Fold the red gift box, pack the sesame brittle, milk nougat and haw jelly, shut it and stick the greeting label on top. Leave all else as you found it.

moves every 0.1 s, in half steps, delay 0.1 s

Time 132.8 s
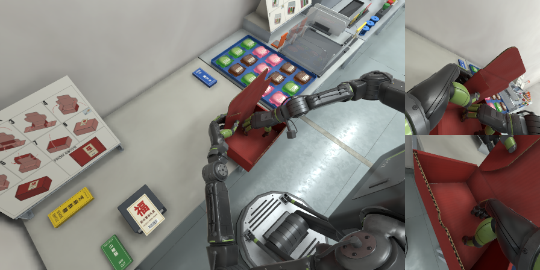C561 R557701362499600501401499512063t515508624i521585625m504586625r488586621l472588609e655643381 L526663356572517567568500426020t516472624i524437625m504437626r487434621l473439610e517659231

Lt500522498i498490500m500489500l501489499
Lt500504499m500498500r500498500l500494499
Lt502494501
Lt503490502i500501500
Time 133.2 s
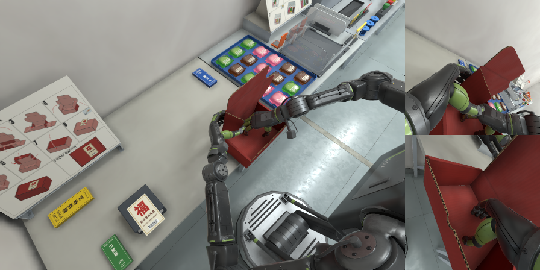C561 R557701362499600501401499512062t515508624i521585625m504586625r488586621l472588609e655643381 L526663356572517567568500426070t515501623i521416625m504417625r487417622l473417609e517659231

Lt500492501
Lt499496501
Lt498498500
Lt499493500i500504500m500502500r500505500l500506500
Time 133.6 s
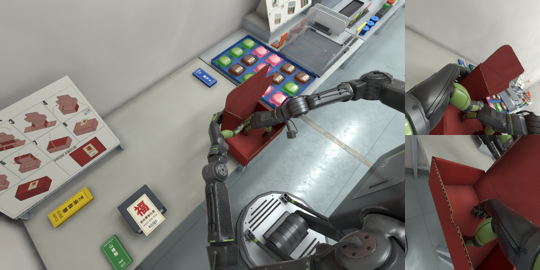C561 R557701362499600501401499512062t515508624i521585625m504586625r488586621l472588609e655643381 L526663356572517567568500426060t516492625i521417625m504417625r487417622l472414609e517659231

L498498496t500485499i499508500m500504500
L487498479500498500500t501478497i499512499m500506499
L474498461500496500500t501487498i500507499m500503499
L468496450500494500500t500494499i500507499m500507499r500502500l500506500
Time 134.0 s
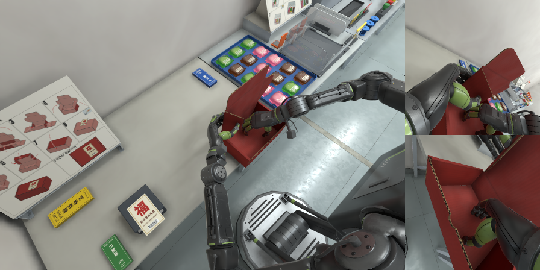C561 R557701362499600500401499512062t515508624i521585625m504586625r488586621l472588609e655643381 L524663353572517567568500427037t516476623i521425625m504422625r487421622l472420609e517659229

L466496446500494500500t499505501i500500501m500502500r500498500
L465494438498494502500t499514502i500492501m500496501r500497500l500495500
R502492498500500498500 L465490430496492506500t499515501i500489500m500492501r500494500l500490500
R506466494498500494500 L469486426495492512500t500511501i500492500r500496500
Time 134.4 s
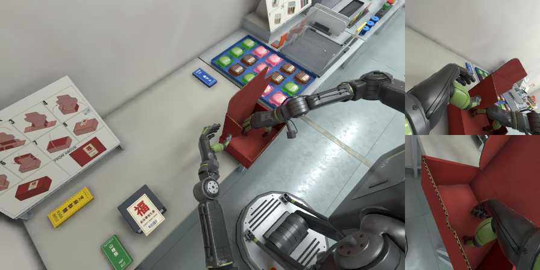C561 R557701362499600500401499512062t515508624i521585625m504586625r488586621l472588609e655643381 L516662340568519571572500431045t515482624i521423626m504422625r487420622l472420609e518656218

R511436488498500498500 L479486429495496520500
R527416487500498504500 L497492446497504528500
R541410488502492510500 L510498466500510532500
R550426506499480512500 L517502479502514534500
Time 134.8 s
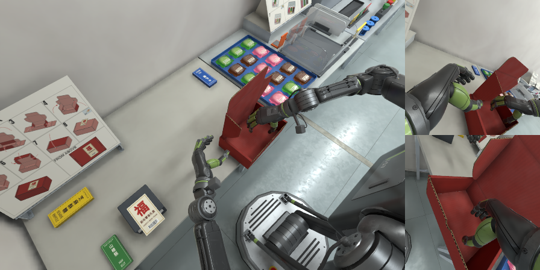C561 R561686360499600500401499511062t515508624i521585625m504586625r488586621l472588609e657639383 L512661327563532571572510431057t515490625i521417626m504417625r487417622l472415609e519648204

R553452525497472512500 L519502483502516534500
R550472538497468514500 L517502483500516534500
R546484542495466514500 L517502481500514534500e507496488
R546488544495466512500 L517504479502514534500e507496488
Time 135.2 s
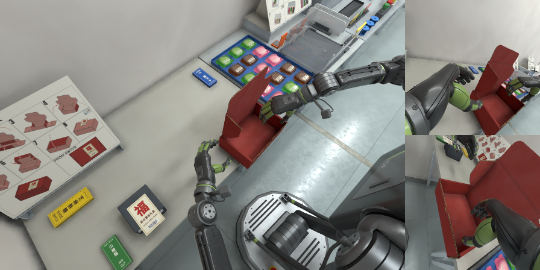C561 R571677365489599498401489490062t515508624i521585625m504586625r488586621l472588609e672629386 L515662323561547564558528424057t515490625i521417626m504417625r487417622l472415609e523650202

R544486544497466512500 L517504479502514534500
R544488544497466512500 L519502481502514534500
R544488548497466514500 L519502481502516534500
R540494554493466514500 L517504479502516534500
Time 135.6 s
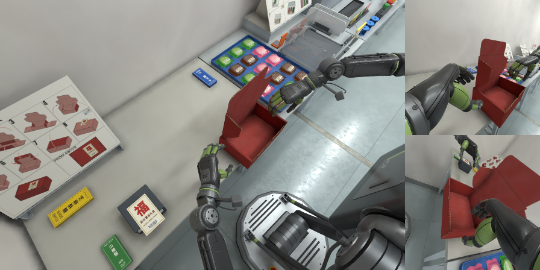C561 R581674375481598492408480466062t515508624i521585625m504586625r488586621l472588609e684622384 L518664318553561559540543419057t515490625i521417626m504417625r487417622l472415609e524649199

R535500562491466514500 L517504479502514534500
R531504570489466516500 L519504479500514534500
R527506567489468516500 L517502481500514532500
R516502539496480510500 L511502488501508520500
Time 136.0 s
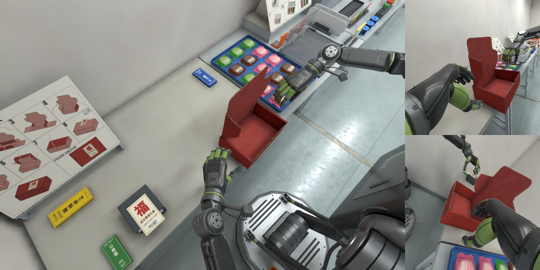C561 R588675389474594480422467446062t515508624i521585625m504586625r488586621l472588609e684625383 L522665314542573554518552417057t515490625i521417626m504417625r487417622l472415609e526648196

R506500510
hold
R500498496500500498500
hold
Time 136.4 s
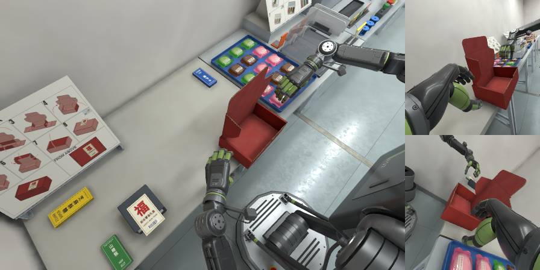C561 R589675392472593477427464442062t515508624i521585625m504586625r488586621l472588609e681627384 L522666313539575554513553416057t515490625i521417626m504417625r487417622l472415609e527648195

hold
hold
R502496496
R504496494 L502496498
hold
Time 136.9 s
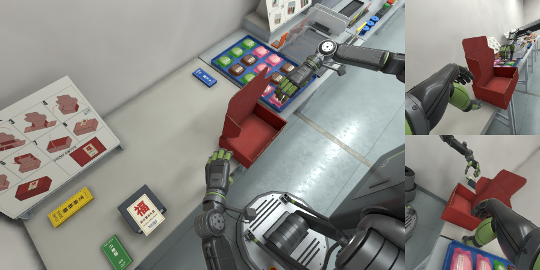C561 R589675392473593477426464443062t515508624i521585625m504586625r488586621l472588609e681627384 L522666313539575554513553416057t515490625i521417626m504417625r487417622l472415609e527648195

hold
R502498504500498502500e496494504 L504500496500502502500
R513502531496486506500 L509502488501506514500
R522504553492476510500 L515502483503512528500
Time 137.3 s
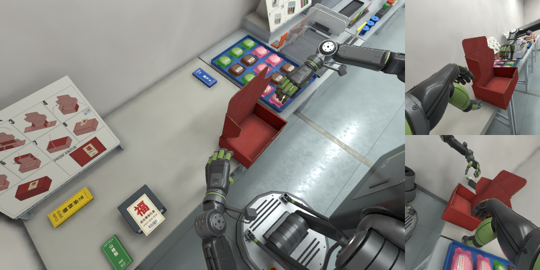C561 R590675392472593477427464442062t515508624i521585625m504586625r488586621l472588609e681626384 L523666313539575554513553416057t515490625i521417626m504417625r487417622l472415609e527648195

R516502539494482510500 L519504481500514534500
R505500512 L519506479500514534500
L523506481500512534500
L531506487496510534500
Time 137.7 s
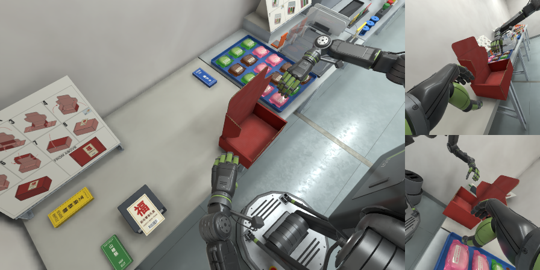C561 R592676400470590469436457436062t515508624i521585625m504586625r488586621l472588609e674629385 L525667309526582551492555417057t515490625i521417626m504417625r487417622l472415609e529646192

L538508506487500523500
L543508524481492511500e473502525
L546506534480486507500e504562552
L552508543476478505500e526602581
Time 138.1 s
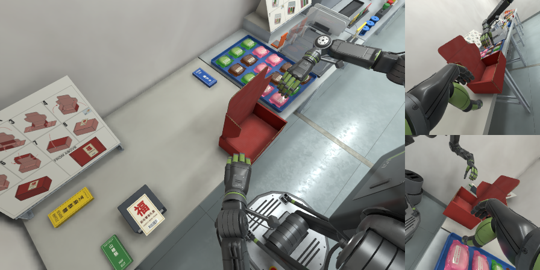C561 R592676399471591470436458436062t515508624i521585625m504586625r488586621l472588609e674629385 L533670309511589544482545413057t515490625i521417626m504417625r487417622l473415609e525643193

L552506552474474505500e529610615
L549504570474476503500e525600651
L542508584474478501500e522578673
L534512592474478501500e524552673
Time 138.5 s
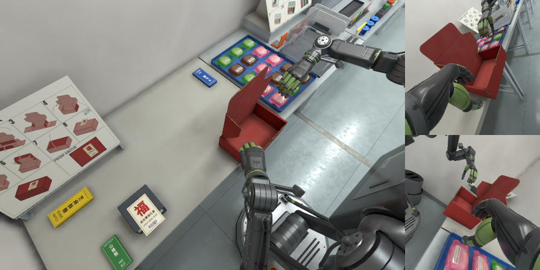C561 R593676400471591470436458436062t515508624i521585625m504586625r488586621l472588609e674629385 L543672321502596527496527404057t515490625i521417626m504417625r487417622l472415609e531665217

L522520589474478501500
L510534579476478499500
L501552564480480497500
R500496496 L492568548486486497500
